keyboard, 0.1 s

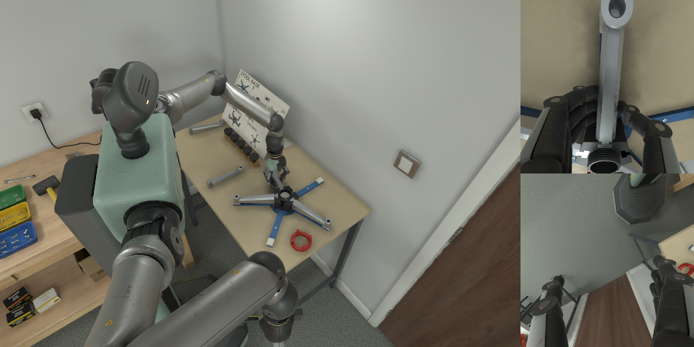R 30 838 230, 0 100 0, -13 0 99, 126, tips 0 -75 145, 23 74 147, 0 74 147, -23 74 147. L 70 1117 967, 7 99 -8, 96 -4 28, 23, tips 0 21 144, 23 -19 146, 0 -19 146, -23 -20 147. Base. Camera 1165, 0 74 67, 100 1 0

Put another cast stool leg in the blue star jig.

R> a1 L> a1 f1 x14 thumb 0 14 7 index 0 -9 4 middle 0 -9 4 ring 0 -9 4
